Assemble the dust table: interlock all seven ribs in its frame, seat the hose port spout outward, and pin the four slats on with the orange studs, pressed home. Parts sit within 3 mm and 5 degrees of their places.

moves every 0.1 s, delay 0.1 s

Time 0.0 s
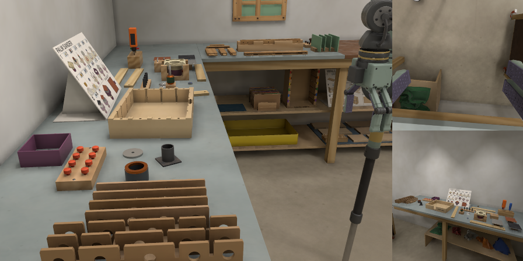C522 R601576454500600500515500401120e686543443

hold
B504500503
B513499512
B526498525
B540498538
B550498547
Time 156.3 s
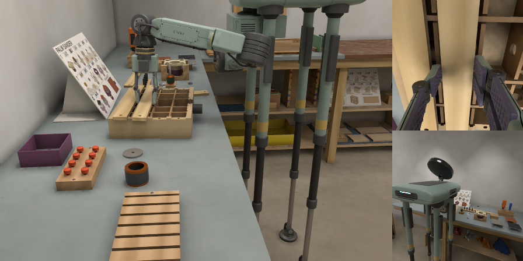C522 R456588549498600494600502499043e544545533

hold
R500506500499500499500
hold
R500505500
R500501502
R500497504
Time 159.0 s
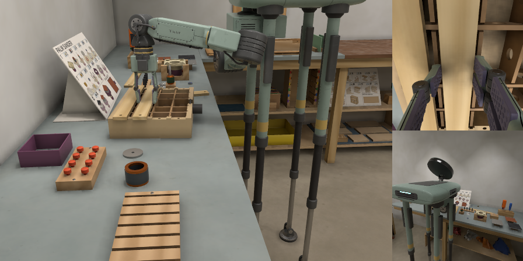C522 R457589552501600492600499498043e542544533

hold
R500501500500500500510
R500501500500500500505
hold
hold
hold
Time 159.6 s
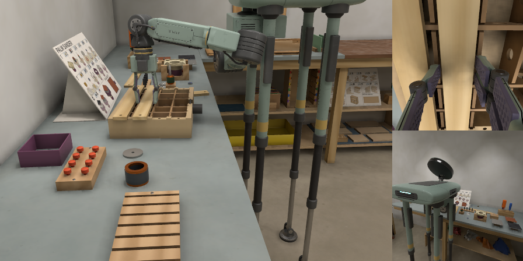C522 R456589552501600492600498498048e541544533

hold
R500489500
R499478503500500500505
R496472517
R492473533
R489482545
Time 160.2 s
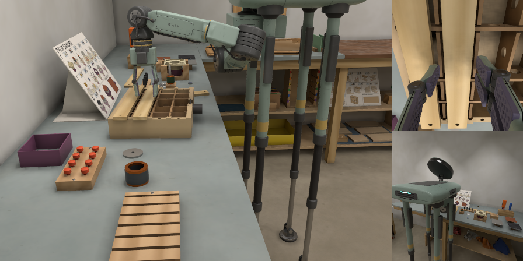C522 R456581555501600492600499499054e540540534

R487492552501500500500e473482507
R487499555e466493504
R487501555502500500500e459502503
R487502555e459499506
R487502555
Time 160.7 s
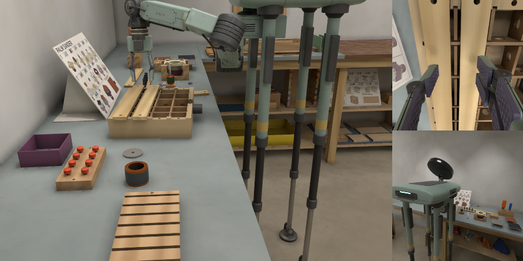C522 R449577581501600493600499499054e523534537

R487502555
R487502554502500500500e457496516
R487502554e453504516
R487502553e453502521
R488502554501500501500e451507524
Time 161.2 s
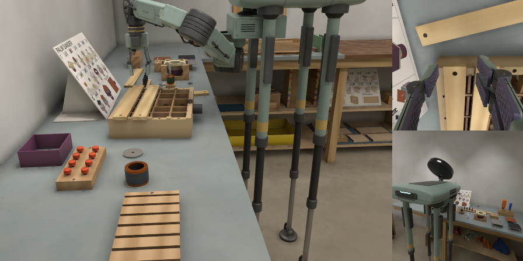C522 R443578610502600494600498499053e499530545

R488502554e454506528
R487502554502500500500
R487501554e459502536
R487501553e459509537
R487502553502500501500e464506540
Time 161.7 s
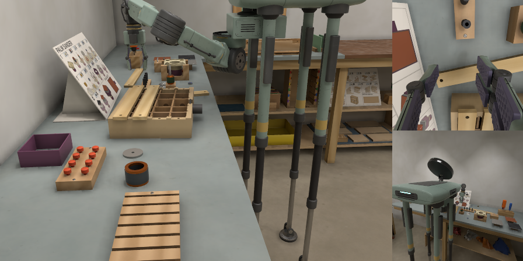C522 R436579640502600496600498499054e475531562

R487503555
R487502555
R487502555501500501500
R487502554
R487501553502500501500
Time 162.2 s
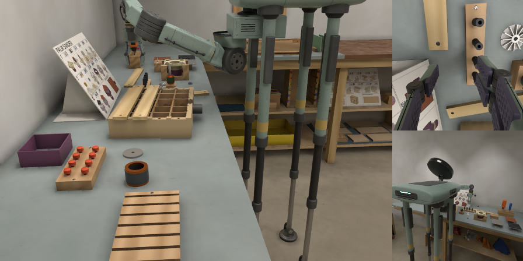C522 R429580669501600497600499499054e458532586

R487502553
R486504554
R487508552501500501500
R489515545502500501500
R490522536
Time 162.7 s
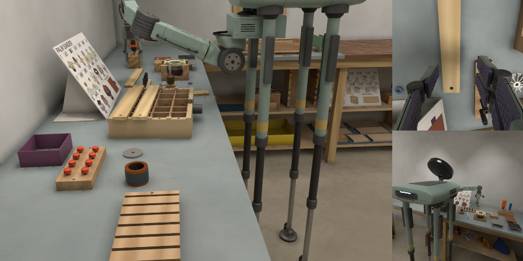C522 R422582697501600498600499499054e451534614

R493523519
R497519506
R499513499
R499508499
R499505500
